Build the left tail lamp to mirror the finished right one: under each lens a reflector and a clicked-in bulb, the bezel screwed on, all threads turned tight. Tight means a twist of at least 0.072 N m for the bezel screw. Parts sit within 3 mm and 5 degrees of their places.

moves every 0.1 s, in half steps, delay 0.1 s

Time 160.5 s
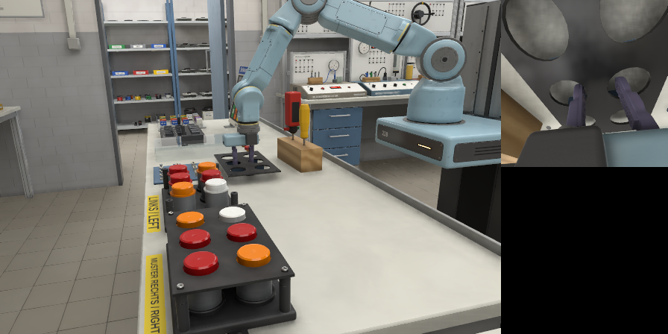C517 R499579529500600500403500477039e544464546

hold
hold
hold
hold
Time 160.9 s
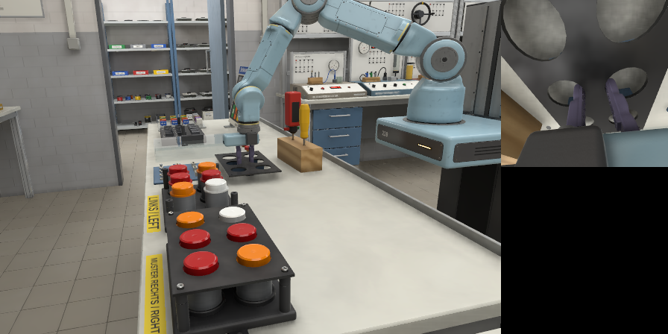C517 R499579529499600499403499477026e545464547

hold
hold
R500500500501500499490
hold
hold
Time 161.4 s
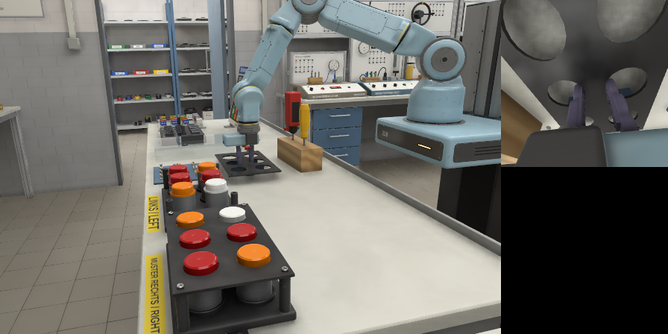C517 R498579529500600500403500477026e545464546

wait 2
R500496500
R499484499
R492452483
R485424465
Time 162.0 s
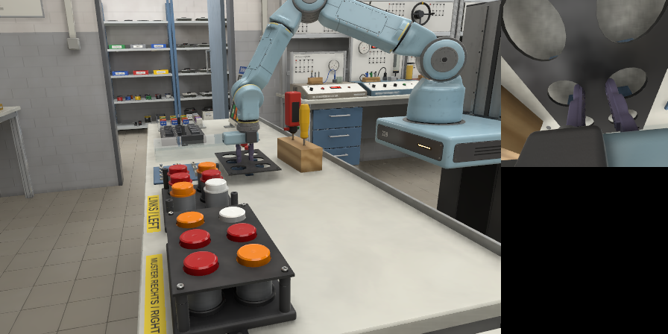C517 R498577528500600500403500477026e545463546

R471422431
R457438399
R450458381500500500500
R447470378
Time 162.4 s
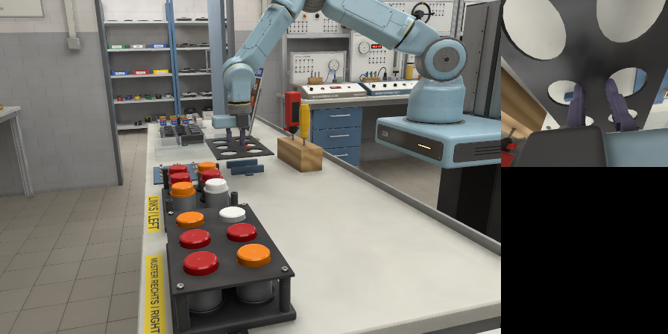C517 R490561508500600500403500477026e546457534

R448476380
R448478380
R451480385
R457486399
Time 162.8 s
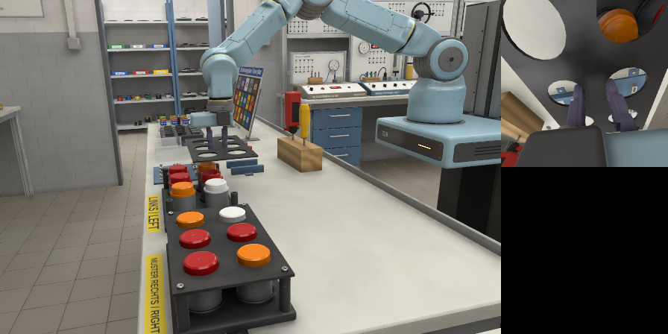C517 R479556482500600500403500477026e541465516

R471494428
R482502456
R487506473
R490510476
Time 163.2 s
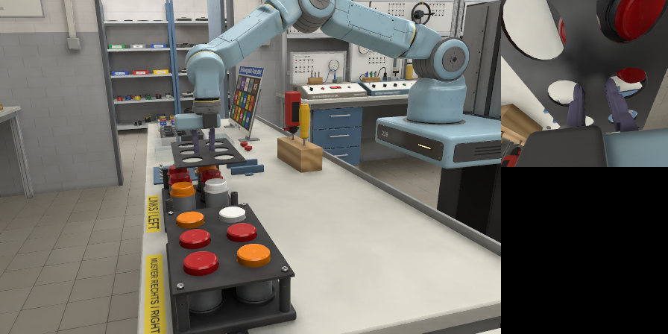C517 R474556471500600500403500477026e540473506

R490512479
R492516483501500501500
R494522489
R497524492
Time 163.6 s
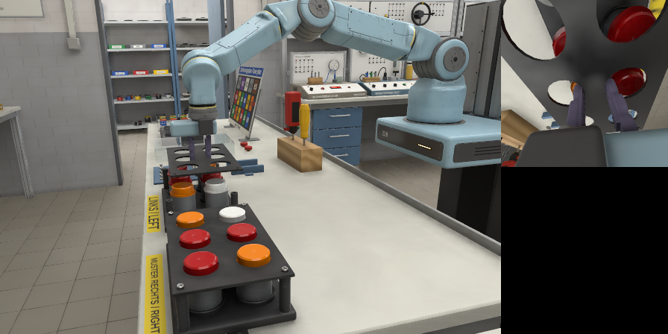C517 R473559467500600500403500477026e539477503

R499526496
R500524500
R500516500
hold
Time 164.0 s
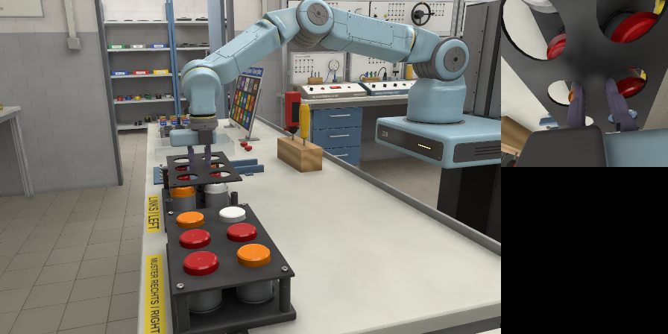C517 R472564466500600500403500477026e538482502

hold
R500500500
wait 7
R500500500500500500510
R500500500500500500508
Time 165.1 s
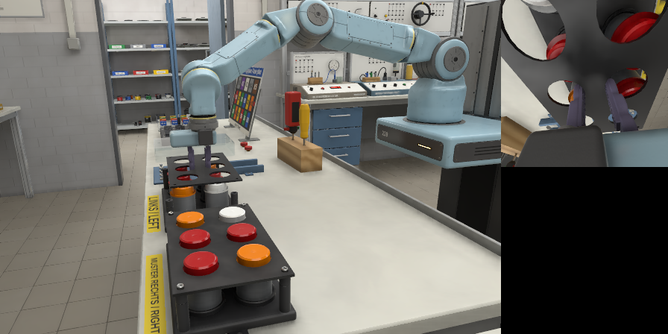C517 R472565466500600500403500477026e538481502

hold
hold
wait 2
R503500500
R503498500
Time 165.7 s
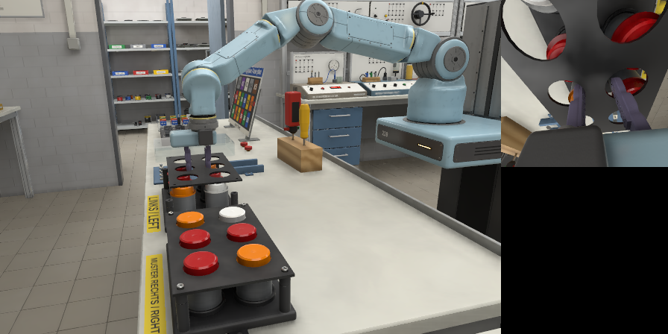C517 R472565466500600500403500477034e538481502

R503482500
R500466500499500501500
R500468500494496508500
R500482500491492517500
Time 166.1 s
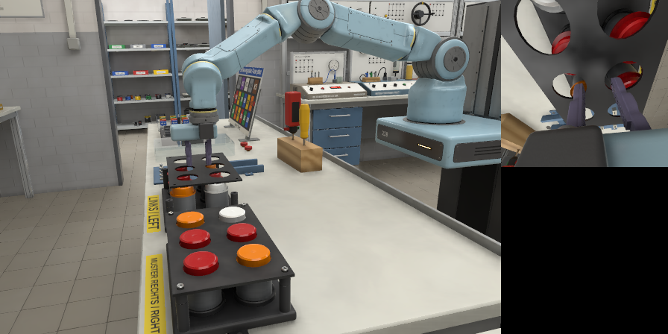C517 R473559466497600498403497476034e539476504

R503490500489484523500
R507488499486478528500
R514488500483476531500
R520490500480476531500
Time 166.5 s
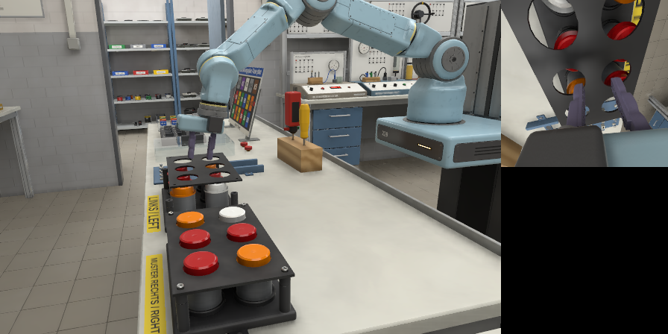C517 R474557466481598489409478466034e541468509

R525494500477478528500
R530498499476480527500
R531498497474482525500
R534500497472486525500
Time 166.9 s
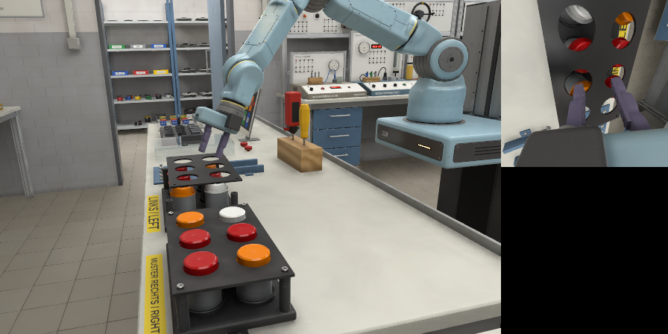C517 R480556466464588468422453458034e545458519

R534504497470488524500
R534504497469492522500
R533506499469496522500
R533508499470500524500
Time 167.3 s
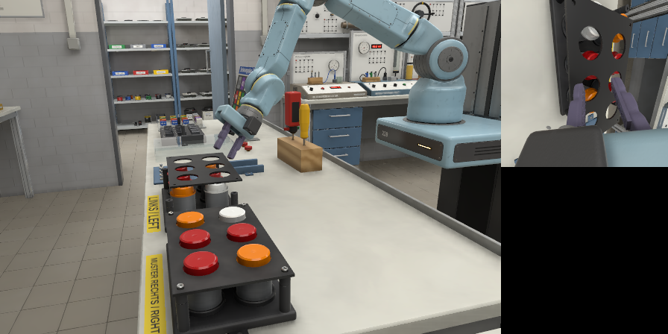C517 R488557465452569445437430467034e547454522

R528512497473504527500
R525514497474508528500
R521516496480510531500
R516518496484514535500
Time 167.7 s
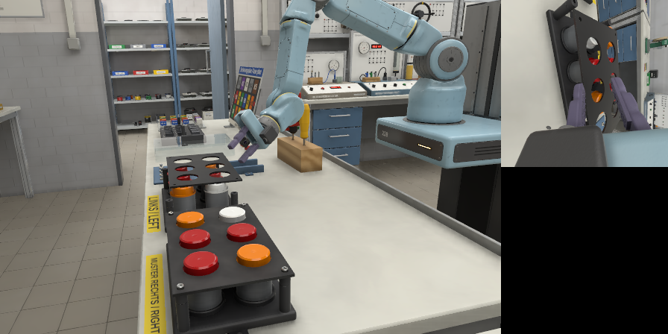C517 R494559465437546437452414485034e543460522

R509518494488514540500
R503520494491516542500
R496520493496518547500e467598507
R490522490498518549500e470610507
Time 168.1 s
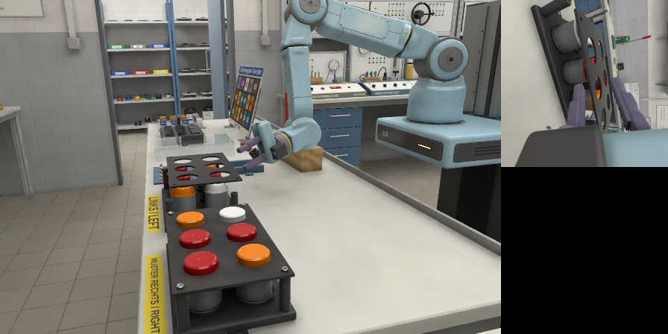C517 R495563464420520444479402496034e537477523

R487518493497518540500e477598514
R489512497494516525500e487576510
R493506499493508513500
R497504497496502504500
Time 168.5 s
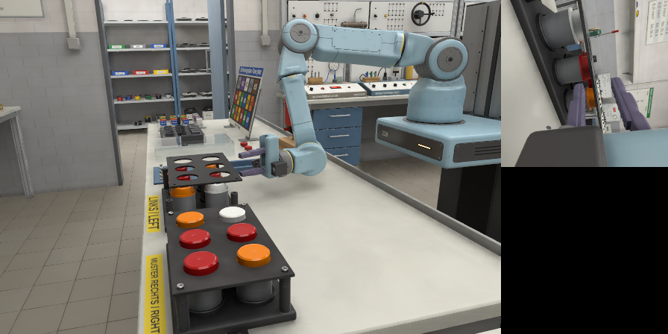C517 R493566464412501452499400499034e534491524

hold
hold
hold
hold
R486496491500500500485
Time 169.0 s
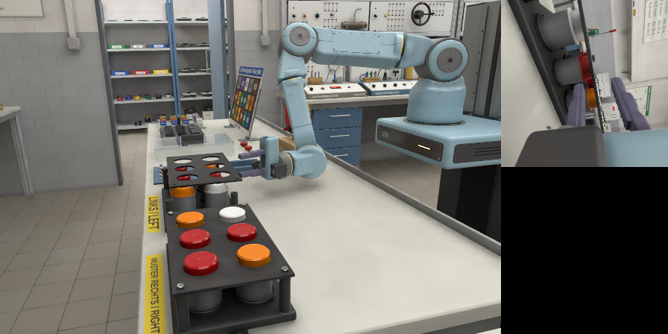C517 R493566463412500453500400501034e534493524

R472492483
R465490479499498499500
R466492483
R477492489
